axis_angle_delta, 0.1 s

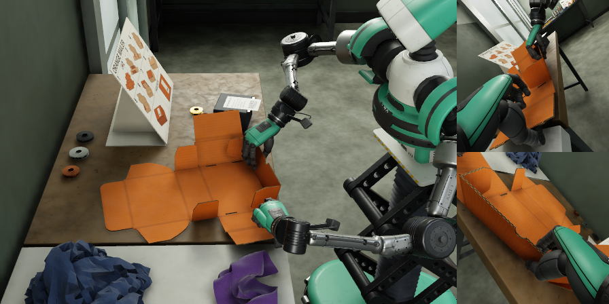R 458 -103 26, 10 4 -99, 97 20 11, 0, tips 15 40 123, 18 53 125, 4 51 124, -12 47 121, -28 50 109. L 510 178 32, 1 -44 -90, -3 90 -44, 34, tips 16 -13 110, 15 -80 111, 6 -43 74, -10 -40 66, -22 -39 60. Base. Camera 919 1228 1011, -23 -80 -56, -96 27 1

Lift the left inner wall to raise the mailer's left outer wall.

right position: 0.0 -0.1 -0.9; rotation: -0.93 0.37 -0.05 0.5; thumb: 0.1 2.7 -1.3; index: 0.2 -1.8 -0.8; middle: 0.1 -0.3 -0.1; ring: 0.1 -0.3 -0.1; little: 0.0 0.0 0.0
left position: 0.0 -0.6 1.8; rotation: -0.99 0.15 0.01 0.7; gripper: 3.3; thumb: 0.0 0.0 0.0; index: 0.0 0.0 0.0; middle: 0.0 0.0 0.1; ring: 0.0 0.0 0.0; little: 0.0 0.0 0.1
base: 0.0 0.0 0.0
